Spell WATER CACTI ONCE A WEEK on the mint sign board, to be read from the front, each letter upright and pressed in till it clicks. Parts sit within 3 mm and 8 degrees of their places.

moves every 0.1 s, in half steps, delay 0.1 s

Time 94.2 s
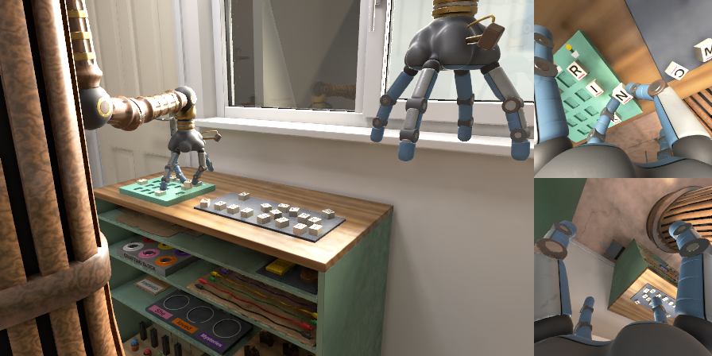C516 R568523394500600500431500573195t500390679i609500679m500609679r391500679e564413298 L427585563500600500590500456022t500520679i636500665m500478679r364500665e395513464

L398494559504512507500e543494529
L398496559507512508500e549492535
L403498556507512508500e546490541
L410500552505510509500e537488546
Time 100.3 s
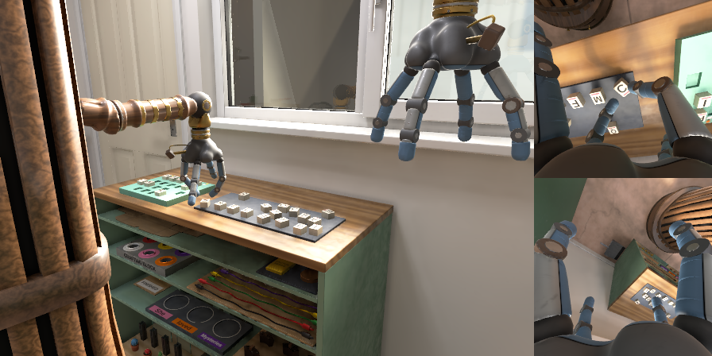C516 R568523394500600500431500573195t500390679i609500679m500609679r391500679e564413298 L447589537500600500400500509031t500525679i643500660m500475679r354500657e378512458

L498520501
L498538501
L498530501
L497514499t500497500i503500497m500502500
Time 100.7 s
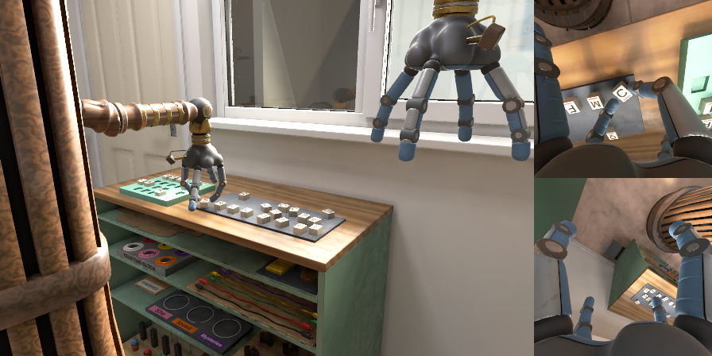C516 R568523394500600500431500573195t500390679i609500679m500609679r391500679e564413298 L447594537500600500400500509031t500525679i643500660m500475679r354500657e379512459

L497506499t500495500m500504500
Lt500495500m500505500
Lt500495500i503500497m500505500
Lt500499500m500501500
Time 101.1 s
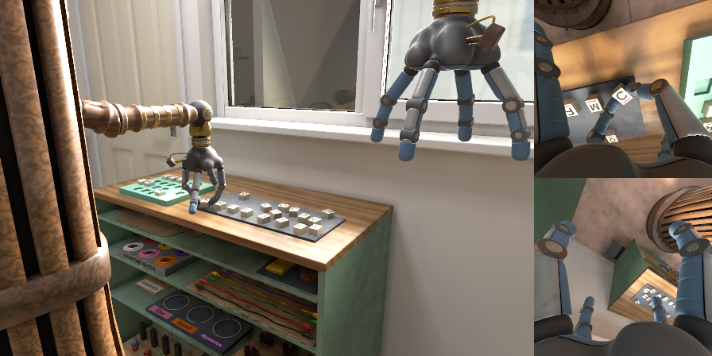C516 R568523394500600500431500573195t500390679i609500679m500609679r391500679e564413298 L447595537500600500400500509024t500521679i643500661m500477679r354500657e379513459

Lt500498498i502500498m500503498r503500503
L497496499i500500499r505500504
L497476499t500496498i499500500m500505498r505500504
L496458502t500496499
L492464507500492500500i502500498r505500504
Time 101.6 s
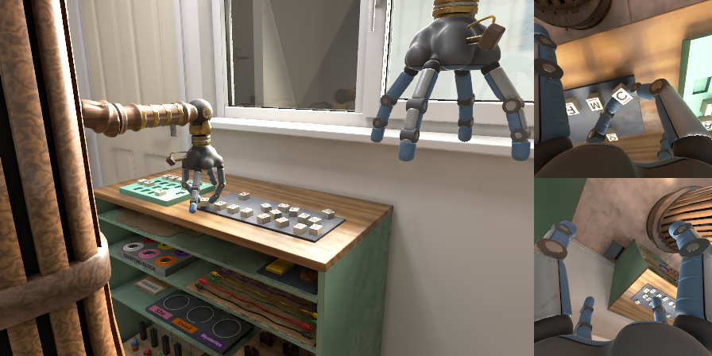C516 R568523394500600500431500573195t500390679i609500679m500609679r391500679e564413298 L447593537500600500400500509023t500520678i638500664m500478679r358500661e379512458

L483480514500482500500
L473486529500468500500
L461488542498454501500
L449490553498440501500
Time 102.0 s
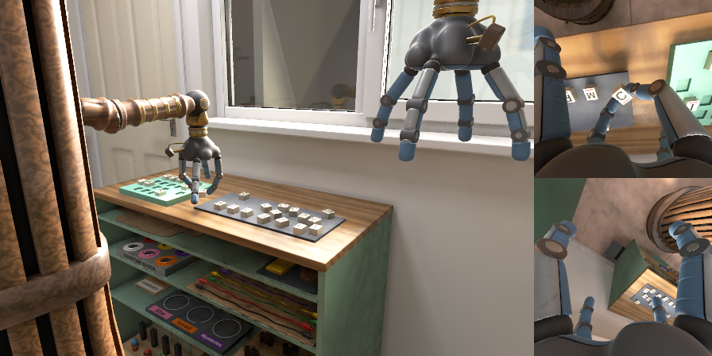C516 R568523394500600500431500573195t500390679i609500679m500609679r391500679e564413298 L444587541500600500400500495023t500520679i635500666m500478679r363500665e380513458

L442494560500430500500
L439494563501426502500
L439496563501426502500
L439496563503426501500
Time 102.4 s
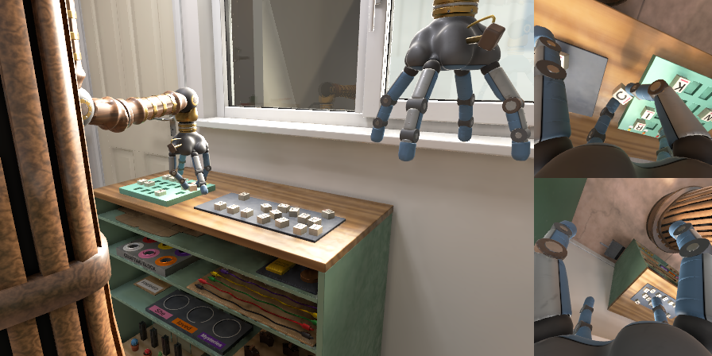C516 R568523394500600500431500573195t500390679i609500679m500609679r391500679e564413298 L432586554500600499416500446022t500520679i635500666m500478679r363500665e387513460

L439496563503426501500
L440496565501428502500
L440496565500428500500
L439496563501428502500
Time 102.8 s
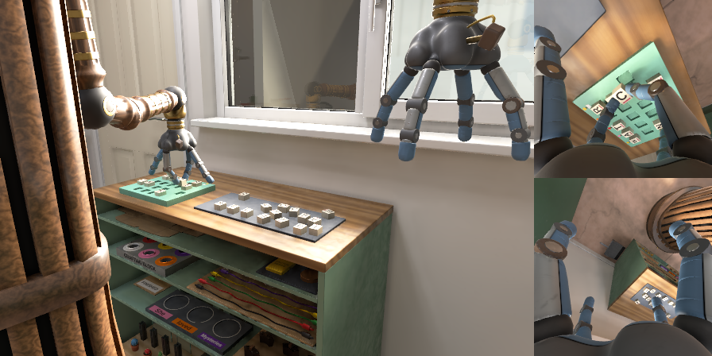C516 R568523394500600500431500573195t500390679i609500679m500609679r391500679e564413298 L419585568500600499460500409022t500520679i635500667m500478679r363500665e398513467

L439496563501428502500e564484554
L442496564501426502500
L444498563501426502500
L439498563502428504500
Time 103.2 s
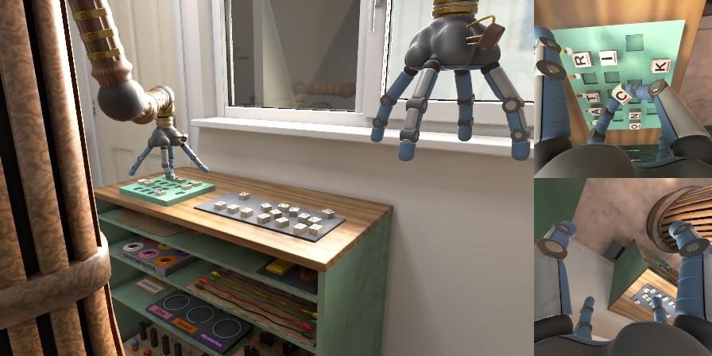C516 R568523394500600500431500573195t500390679i609500679m500609679r391500679e564413298 L406584582501600499516499401022t500520679i635500667m500478679r363500665e412509480

L439498563502428504500
L445502558501434502500
L454506548501446502500
L466508537504460503500
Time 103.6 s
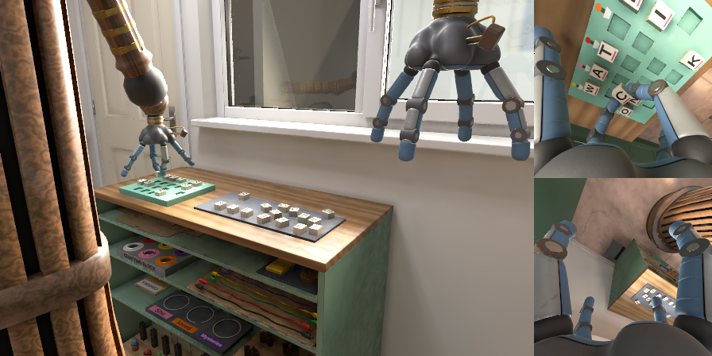C516 R568523394500600500431500573195t500390679i609500679m500609679r391500679e564413298 L393584596501600499566498425022t500520679i635500667m500478679r363500665e420502497

L479510523504474503500
L490510510501488502500
L496510502501498502500
L499506498
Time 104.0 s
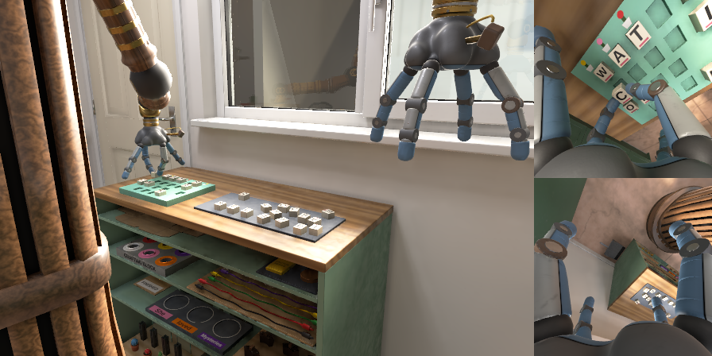C516 R568523394500600500431500573195t500390679i609500679m500609679r391500679e564413298 L388587602501600499581499441022t500520679i635500667m500478679r363500665e420498505

hold
hold
L497512499
L497524499500498500500
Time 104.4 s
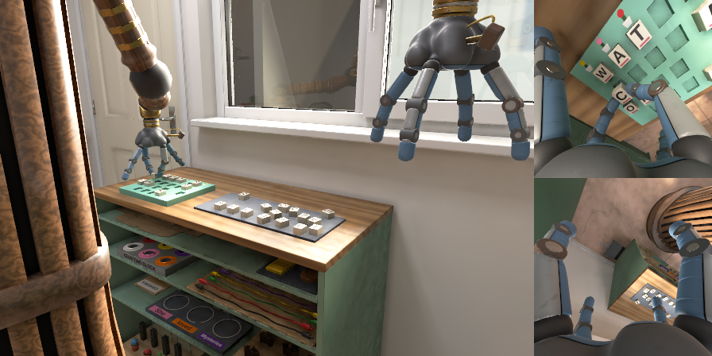C516 R568523394500600500431500573195t500390679i609500679m500609679r391500679e564413298 L388588602500600500581500441022t500520679i635500667m500478679r363500665e420498505

L498522501
L500514500
L497508499t500498499i505500496m500506497r501500501
L497506499
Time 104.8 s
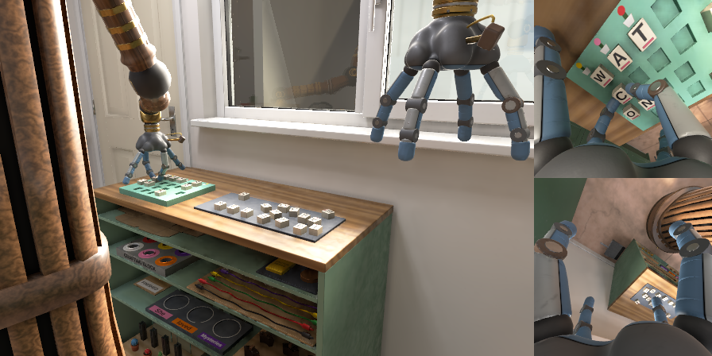C516 R568523394500600500431500573195t500390679i609500679m500609679r391500679e564413298 L388592602500600500581500441022t500520679i635500667m500478679r363500665e420498506

hold
Lt500497499m501505498r500500499
hold
hold
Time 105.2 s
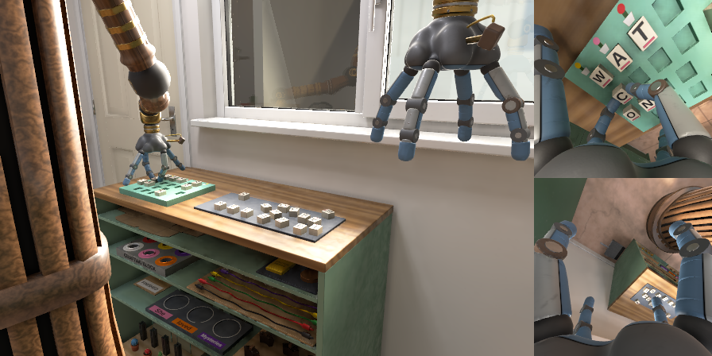C516 R568523394500600500431500573195t500390679i609500679m500609679r391500679e564413298 L388593602500600500581500441022t500520679i637500665m499479679r364500666e419498506

L499502498t500498499i502500499m501503499r499500500
Lt500500499i501500500m500501500r500500501
Lt500501500m500499500
Lt500502500i499500501m500498500
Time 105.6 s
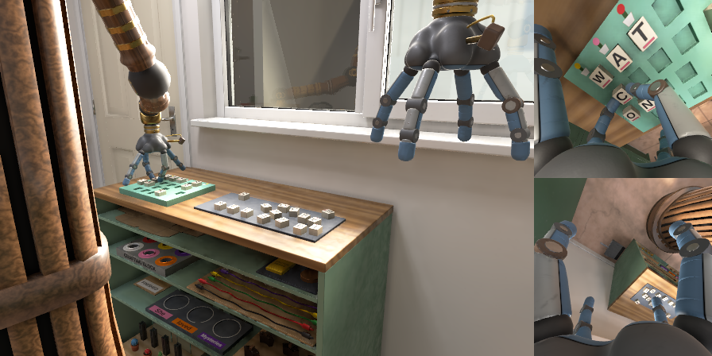C516 R568523394500600500431500573195t500390679i609500679m500609679r391500679e564413298 L388593602500600500581500441023t500520679i638500665m500478679r363500665e419498506

Lt500503500i499500501m500497500
L497498499
L497482499
L503466496t500503500i503500498m500498500r497500497
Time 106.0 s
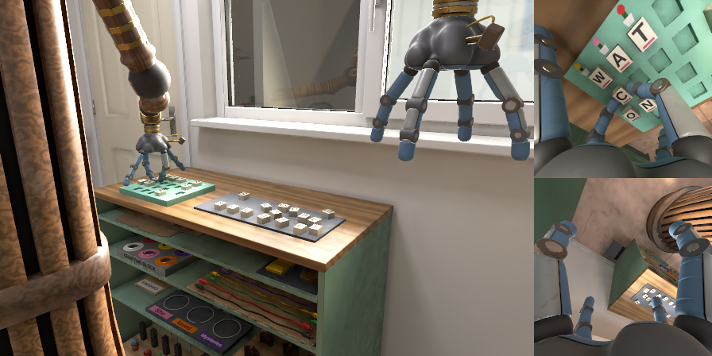C516 R568523394500600500431500573195t500390679i609500679m500609679r391500679e564413298 L388593602500600500581500441028t500523679i637500665m500476679r364500666e419498506

L520466487500502500500t500505500i506500495m500497500r494500495e519506480
L542474472500504500500t500504500i507500494r492500493e523512462
L568478458500506500500i506500494r493500494e506526437
L589482446500506500500i504500496r495500496e489534422
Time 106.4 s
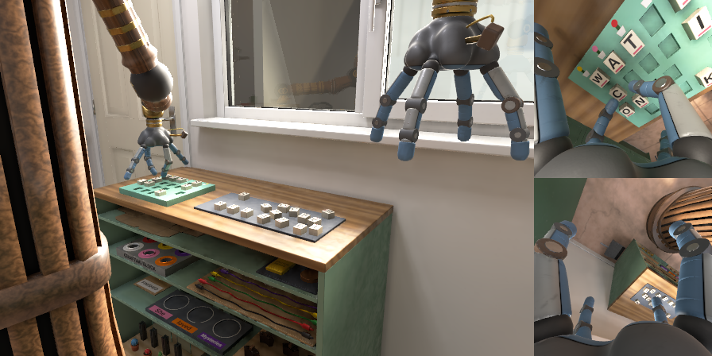C516 R568523394500600500431500573195t500390679i609500679m500609679r391500679e564413298 L393586599500600500580500440035t500528679i641500662m500473679r359500662e423500500

L600484438499506498500e471536418
L607484434499508498500i502500498e468528426
L611490432499508498500
L614496433496508497500
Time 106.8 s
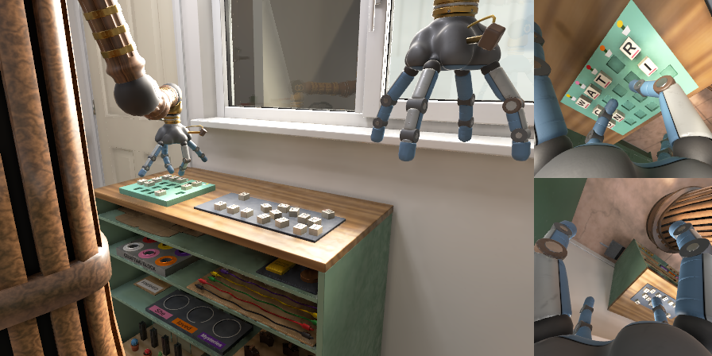C516 R568523394500600500431500573195t500390679i609500679m500609679r391500679e564413298 L415582586499600501577501436037t500528679i645500658m500472679r354500658e417508481

L613500431496508497500
L613502431498508496500
L611502432499508498500
L612500434499508498500r500500499
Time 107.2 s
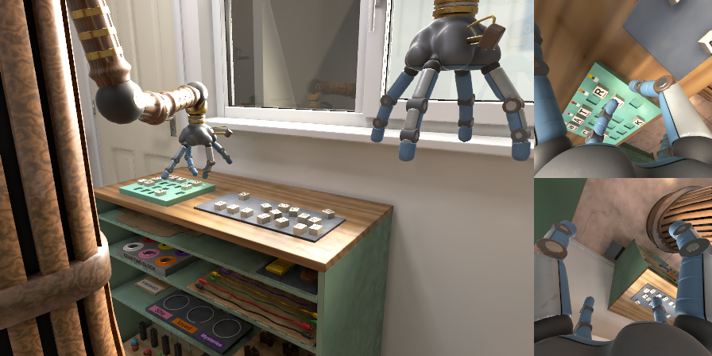C516 R569524394500600500431500573195t500390679i609500679m500609679r391500679e564413298 L440581571499600501573501432037t500528679i646500657m500472679r354500658e411511470

L612498434498508496500
L613498431496508497500r499500499
L613500431497508499500
L612500434499510498500
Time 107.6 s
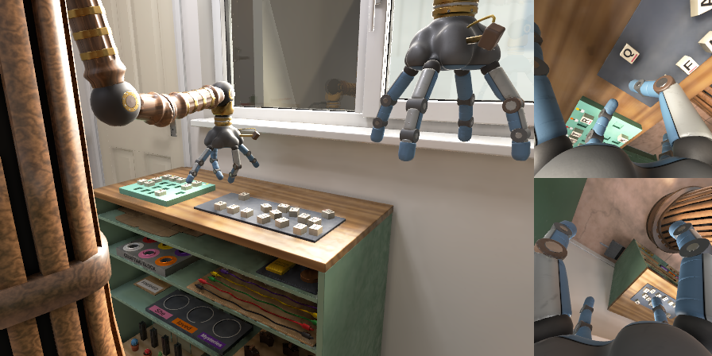C516 R568523394500600500431500573195t500390679i609500679m500609679r391500679e564413298 L465581555499600500569501428037t500528679i646500657m500472679r355500658e411512466

L612498434499510498500
L609498433499508498500
L609498433499508498500e559488486
L609498433499508498500
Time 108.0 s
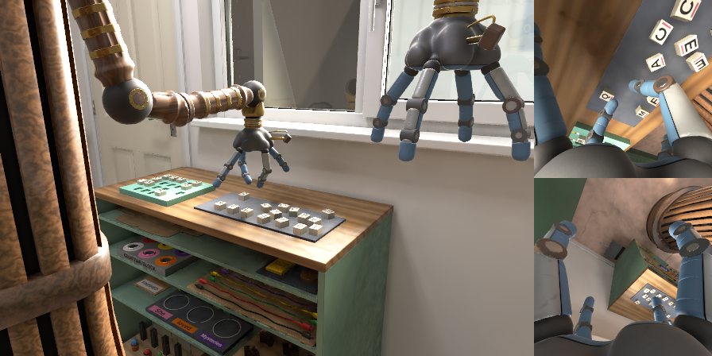C516 R569523394500600500431500573195t500390679i609500679m500609679r391500679e564413298 L491581540499600500564501423037t500528679i646500657m500472679r354500657e419510464

L609496433499508498500
L609498433499508498500
L609504433499508498500
L608510436501508497500
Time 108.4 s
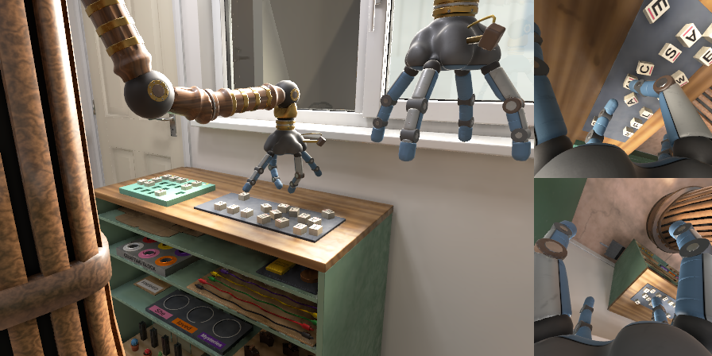C516 R569523394500600500431500573195t500390679i609500679m500609679r391500679e564413298 L516581525499600500559500419037t500528679i646500657m500472679r354500657e434506462

L598514441501508497500
L583516447499506498500
L561516462499504498500
L538516474
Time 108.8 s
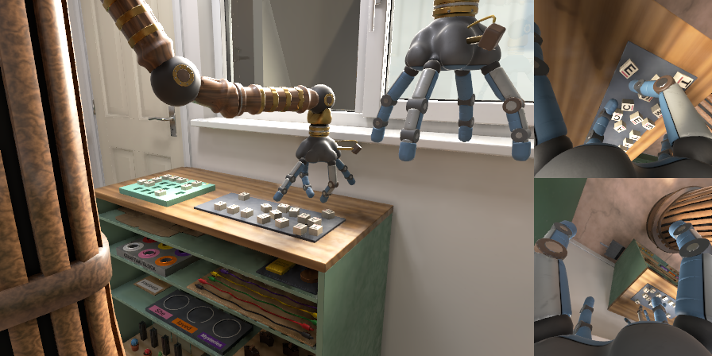C516 R569524394500600500431500573195t500390679i609500679m500609679r391500679e564413298 L539585512499600500554500416037t500528679i646500657m500472679r354500657e449499460

L517514489501502497500
L501512497
hold
L496500500
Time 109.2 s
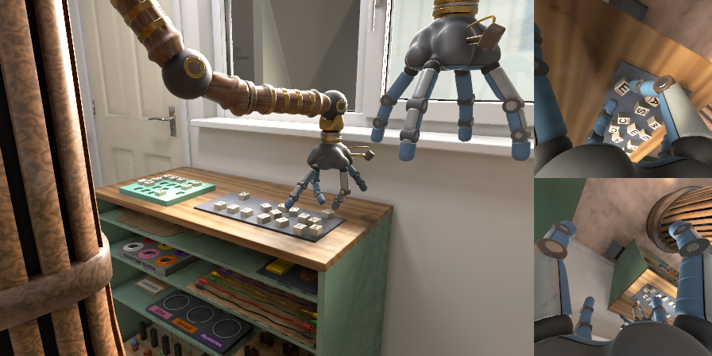C516 R568523394500600500431500573195t500390679i609500679m500609679r391500679e564413298 L545589508500600500553500415037t500528679i646500657m500472679r354500657e454496461

hold
hold
L498520501
L498538501
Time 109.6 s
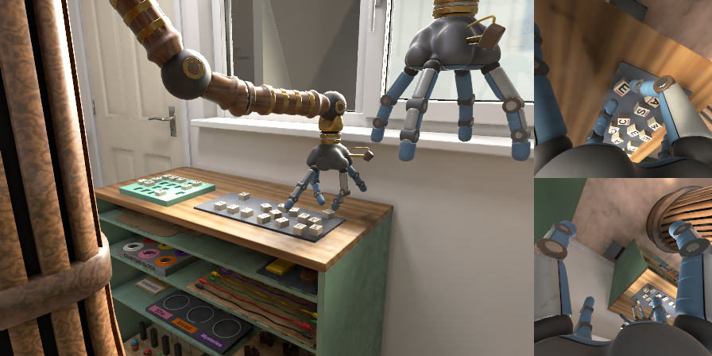C516 R568523394500600500431500573195t500390679i609500679m500609679r391500679e564413298 L545589508500600500553500415037t500528679i646500657m500472679r354500657e454496461

L497530499
L497512499t500496500m500504500
L496504500t500494500m500506500
hold
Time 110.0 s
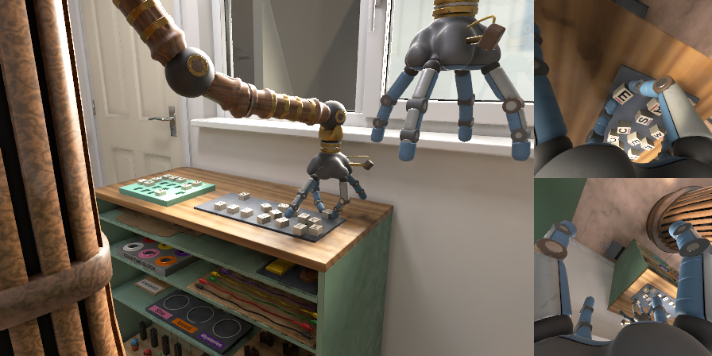C516 R569523394500600500431500573195t500390679i609500679m500609679r391500679e564413298 L545595508500600500553500415033t500527679i646500657m500474679r354500657e455495462

Lm500507499
Lt500497498i499500502m500505497r502500502
Li497500503r505500504
L497494499i495500504
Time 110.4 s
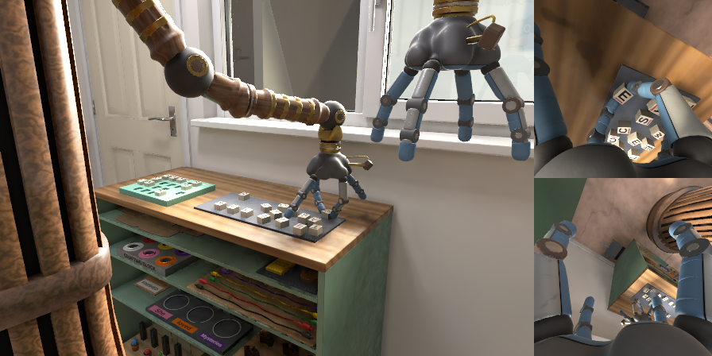C516 R568523394500600500431500573195t500390679i609500679m500609679r391500679e564413298 L544595509500600500553500415028t500524680i646500658m500476680r354500658e455495462

L497474499i493500506r504500503
L496458500i494500505r505500504
L486464508500494500500
L471478518500488500500i496500503r505500504e492506493
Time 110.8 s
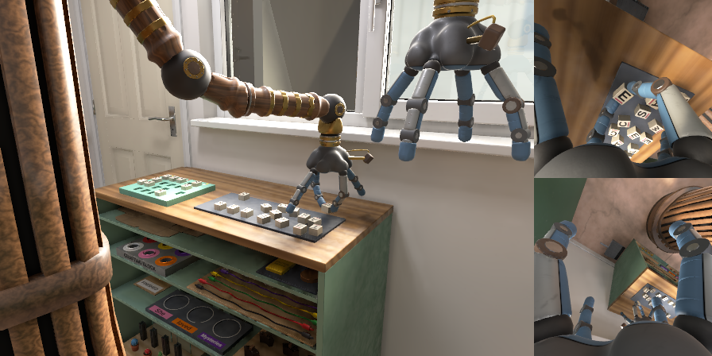C516 R569523394500600500431500573195t500390679i609500679m500609679r391500679e564413298 L544589509501600500554500416028t500524679i639500664m500476679r361500663e454496461

L448486533500478500500
L426488548498468501500
L405490564498458501500
L394492572500452500500
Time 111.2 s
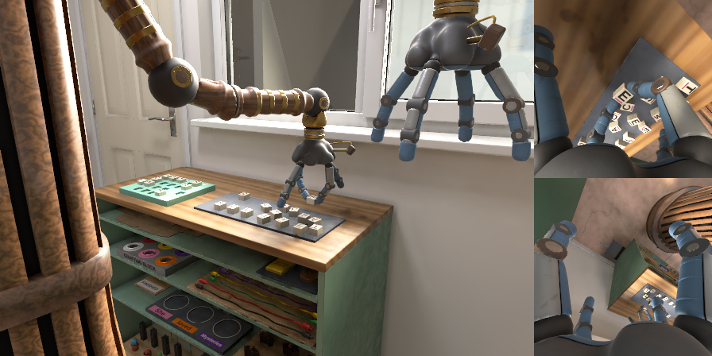C516 R569524394500600500431500573195t500390679i609500679m500609679r391500679e564413298 L532586517501600500570499428029t500524679i636500666m500476679r364500666e446501460

L389494575501452502500
L389496575501450502500
L390498574500450500500
L389498575498450501500
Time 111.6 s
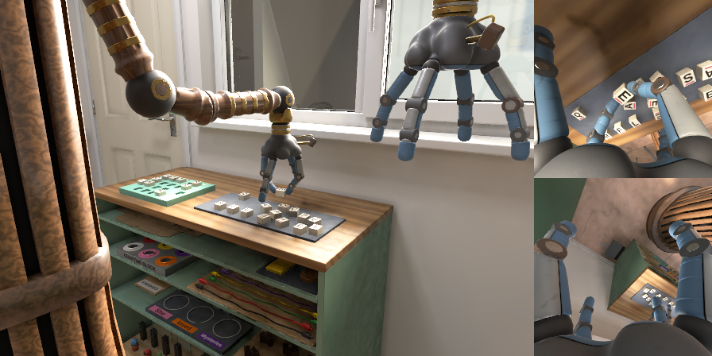C516 R568523394500600500431500573195t500390679i609500679m500609679r391500679e564413298 L507585534501600500592499460029t500524679i636500666m500476679r364500666e433506462

L389496575498450501500
L389496575501452502500
L389496573501452502500
L388498574501450502500e494500515
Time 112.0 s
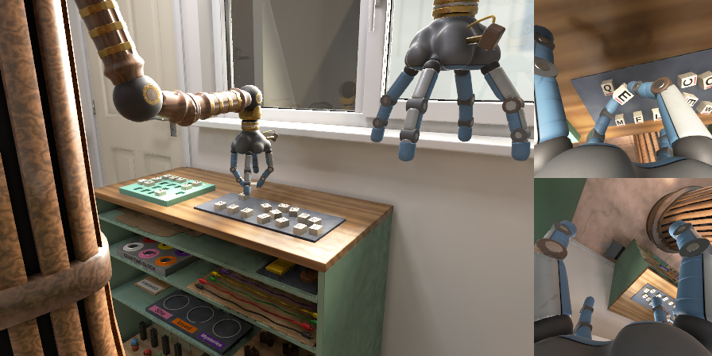C516 R568523394500600500431500573195t500390679i609500679m500609679r391500679e564413298 L483585551500600500600500497028t500524679i636500666m500476679r364500666e424509465

L389498575501450502500e505496518
L390496574501452502500e511494524
L390496574501452502500
L390496574503450501500
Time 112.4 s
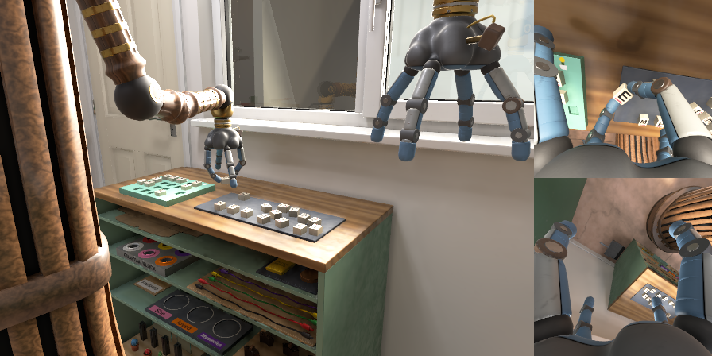C516 R568523394500600500431500573195t500390679i609500679m500609679r391500679e564413298 L458584568500600499593500536028t500524679i636500666m500476679r364500666e423509469

L390500574503450501500
L392502573501452502500
L401504569501458502500
L417506560503464501500
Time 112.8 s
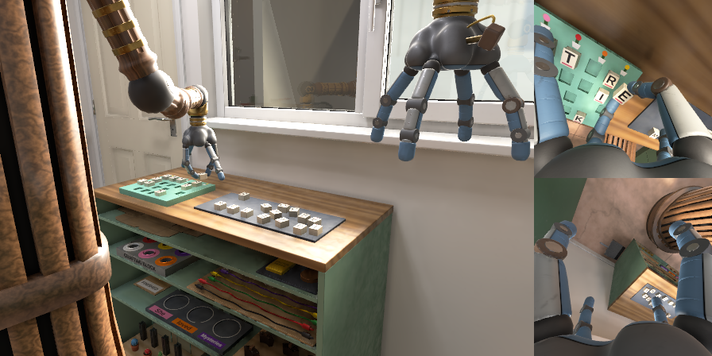C516 R568523394500600500431500573195t500390679i609500679m500609679r391500679e564413298 L434584584501600499573500568028t500524679i636500666m500476679r364500666e428505480

L439506543503472501500
L460508527501482502500
L480510513
L494510506503498501500
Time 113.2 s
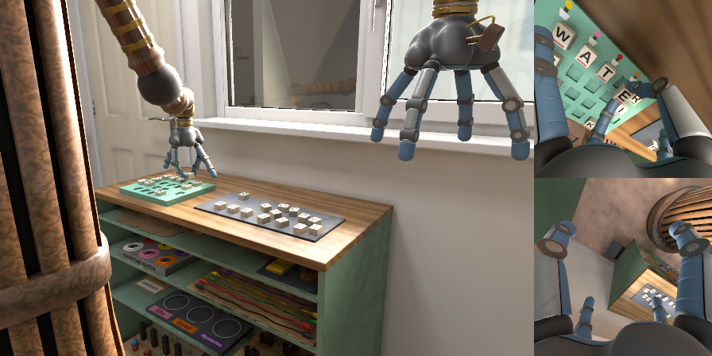C516 R568523394500600500431500573195t500390679i609500679m500609679r391500679e564413298 L422586593501600499559501581028t500524679i636500666m500476679r364500666e430502490

L501506502503500501500
hold
hold
hold
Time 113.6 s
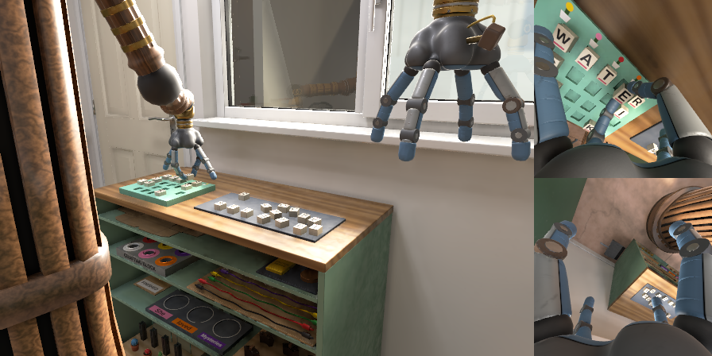C516 R568523394500600500431500573195t500390679i609500679m500609679r391500679e564413298 L422588593500600500559500581028t500524679i636500666m500476679r364500666e430502491

L497512499
L497524499
L496522500
L497514499
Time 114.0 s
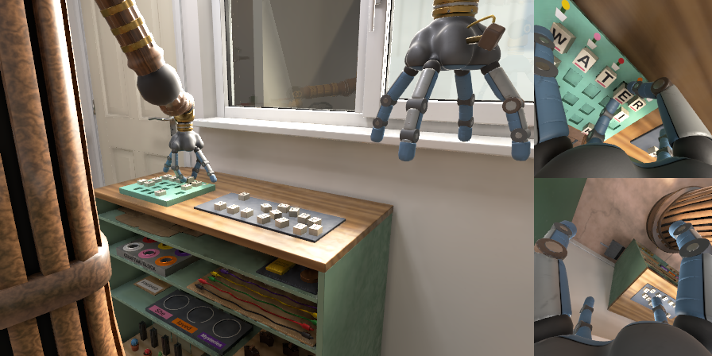C516 R568523394500600500431500573195t500390679i609500679m500609679r391500679e564413298 L422591593500600500559500581028t500524679i636500666m500476679r364500666e430502491

L498508501m500503499
L498506501
hold
hold
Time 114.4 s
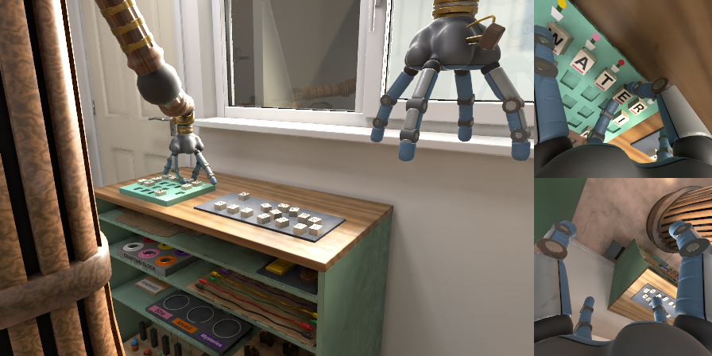C516 R568523394500600500431500573195t500390679i609500679m500609679r391500679e564413298 L422593593500600500559500581029t500523679i636500666m499475680r364500666e430501491

hold
L497502499t500499500m500502499
L497504499t500501500m500501500
Lm500499500
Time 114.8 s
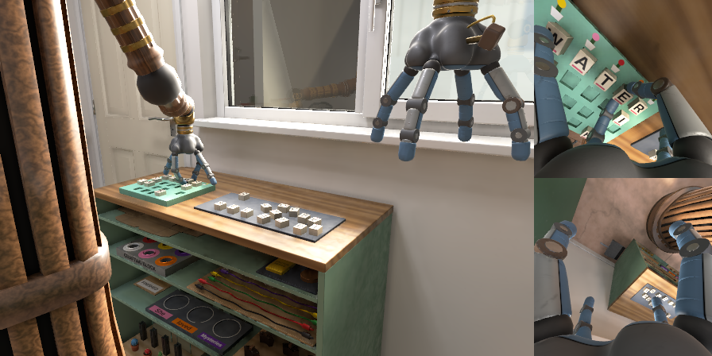C516 R568523394500600500431500573195t500390679i609500679m500609679r391500679e564413298 L422593593500600500559500581029t500523679i636500666m499475680r364500666e430501491

Lt500502500m500498500
Lt500502500m500497500
L498498501t500503500m500496500
L498482501m500495501
L501466497500502500500t500499500i510500492m501501499r490500492
L508468489500514500500t500497499i507500495m501506498r493500494
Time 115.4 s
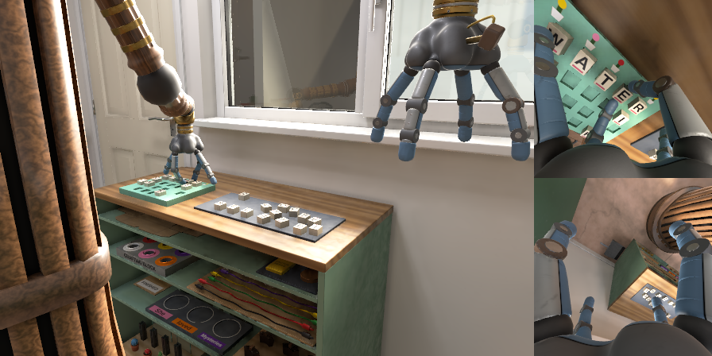C516 R568523394500600500431500573195t500390679i609500679m500609679r391500679e564413298 L422592593500600500559500581036t500527679i636500666m499471679r364500666e430501491

L518476479500530500500t500498500i509500493m500504499r491500493
L532480466500548500500t500498499i502500498m500504498r498500498
L543480458500562500500t500500501i502500498m500500501r497500497
L547482453497570499500i502500498r499500499
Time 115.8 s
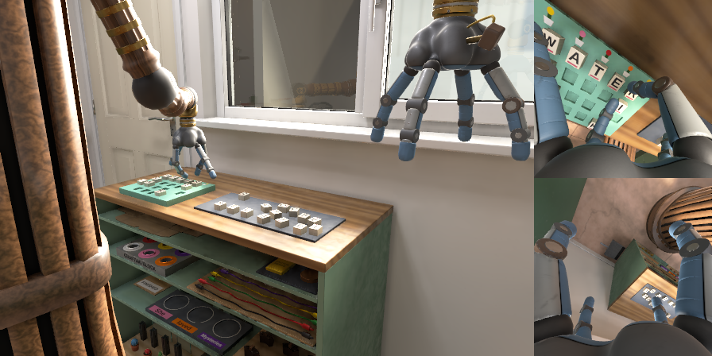C516 R568523394500600500431500573195t500390679i609500679m500609679r391500679e564413298 L427585589500600501576500565030t500525678i644500659m500475678r355500659e427504485

L551486451497574499500i505500496m500499501
L553492450499576498500
L552498449499576498500i502500498
L551500451497576499500
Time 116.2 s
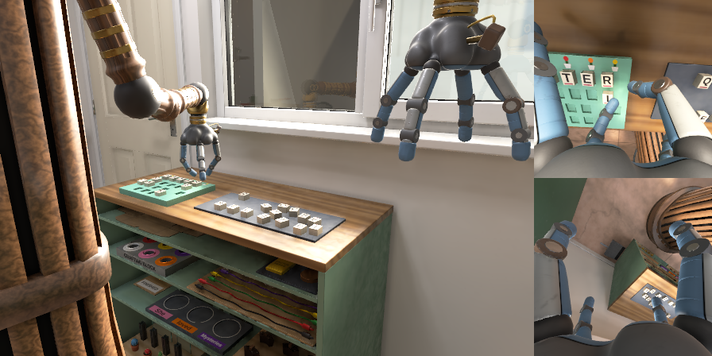C516 R568523394500600500431500573195t500390679i609500679m500609679r391500679e564413298 L439582578499600501599501514030t500525679i646500658m500475679r354500657e419509475

L551500451497576499500
L553498450499576498500
L552500449499576498500
L553500450497574499500
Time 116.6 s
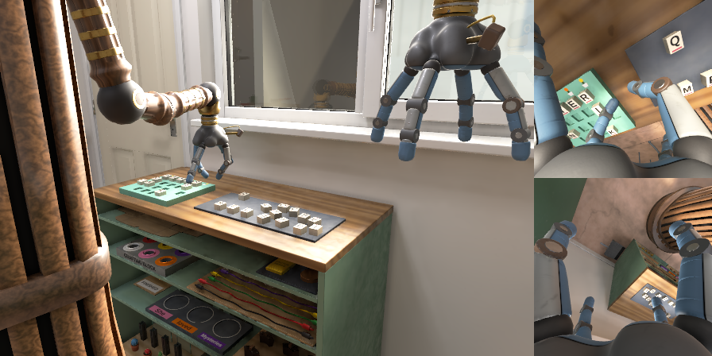C516 R568523394500600500431500573195t500390679i609500679m500609679r391500679e564413298 L451582567499600501590501456030t500525679i646500658m500475679r354500657e412511469

L551500451497574499500
L551498451499574498500
L551498451499574498500
L553498450497576499500
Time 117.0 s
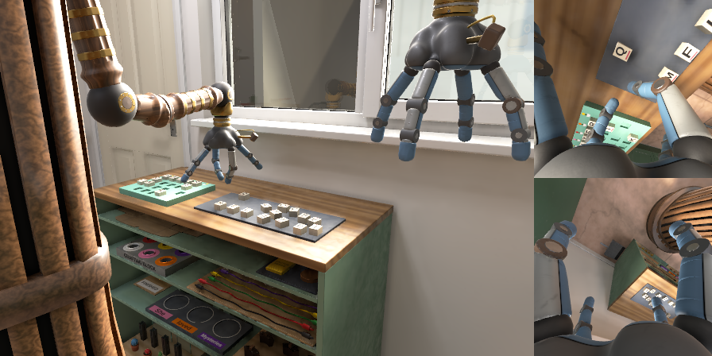C516 R569523394500600500431500573195t500390679i609500679m500609679r391500679e564413298 L463582555499600501550501413030t500525679i646500658m500475679r354500657e408512466

L551498451497576499500
L551498451499574498500
L553498450500574500500
L552498449500574500500
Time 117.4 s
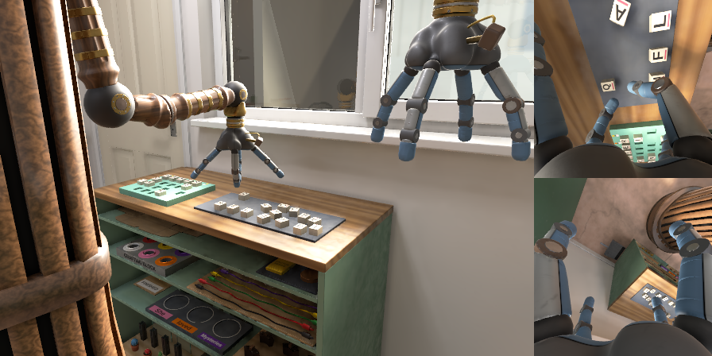C516 R569523394500600500431500573195t500390679i609500679m500609679r391500679e564413298 L475581544500600500493500400030t500525679i646500658m500475679r354500657e407512465

L551500451499574498500
L551506451497574499500
L551512451498574501500
L547516456500568500500
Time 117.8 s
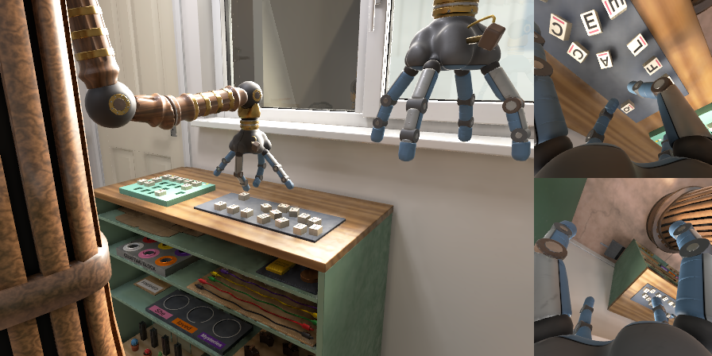C516 R568523394500600500431500573195t500390679i609500679m500609679r391500679e564413298 L487582533500600500439500421030t500525679i646500658m500475679r354500657e409512464

L539516463499558498500
L528516473499540498500
L515516482499526498500
L505516493
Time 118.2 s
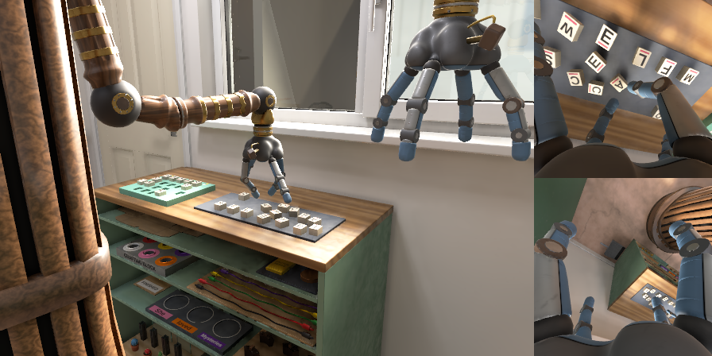C516 R569523394500600500431500573195t500390679i609500679m500609679r391500679e564413298 L497586525500600500411500455030t500525679i646500658m500475679r354500657e412512463

L499512498500502500500
L497506499
hold
hold
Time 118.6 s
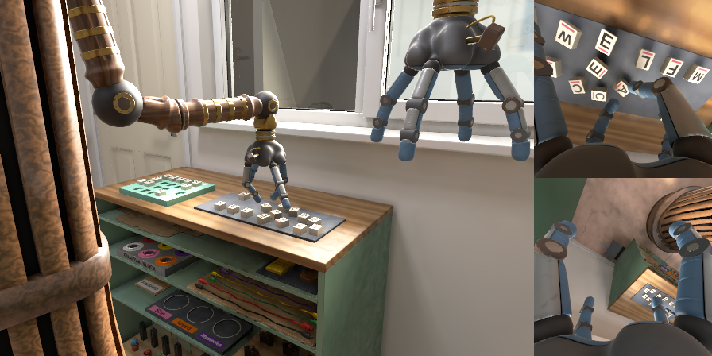C516 R568523394500600500431500573195t500390679i609500679m500609679r391500679e564413298 L498589524499600500408499460030t500525679i646500658m500475679r354500658e413512463

L497518499
L497536499
L498530501
L498514501501500497500t500496500m500503500
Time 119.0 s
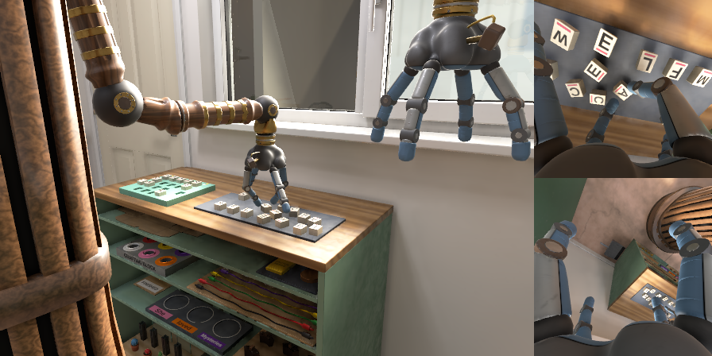C516 R568523394500600500431500573195t500390679i609500679m500609679r391500679e564413298 L498593523499600500408499460030t500525679i646500658m500475679r354500658e413512463

L497506499t500494500m500505500
hold
Lt500494500m500505500
Lt500497498i499500501m500504498r501500501
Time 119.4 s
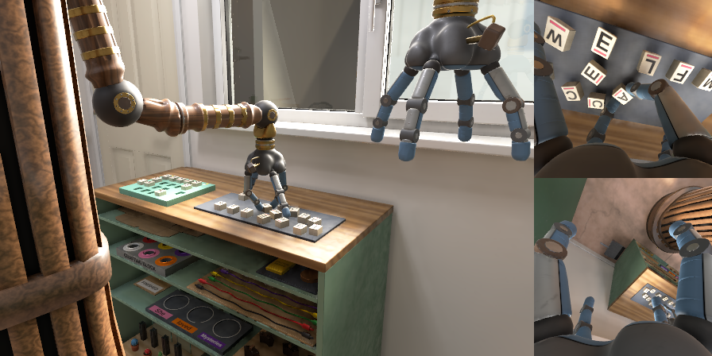C516 R568523394500600500431500573195t500390679i609500679m500609679r391500679e564413298 L498595523500600500408500460024t500521680i646500658m500478679r354500658e413512463

Li495500504r505500504
L498496501i494500505r507500506
L498476501i494500505r507500506
L494456501500502500500i495500504r505500504
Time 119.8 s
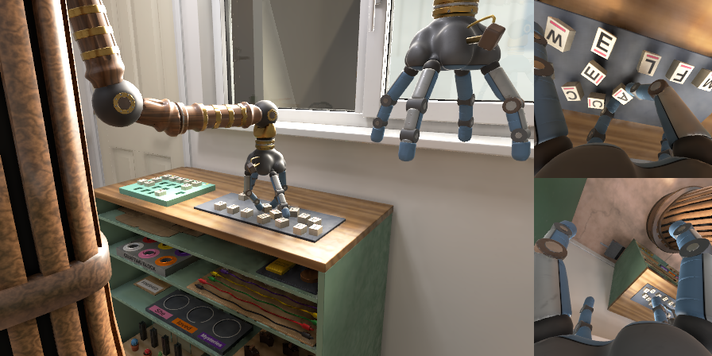C516 R568523394500600500431500573195t500390679i609500679m500609679r391500679e564413298 L498595523500600500408500460023t500520679i642500661m500478679r358500661e413512463

L482460505500506500500
L469476515500510500500i497500502r503500502
L448484526500518500500
L425486537498528501500
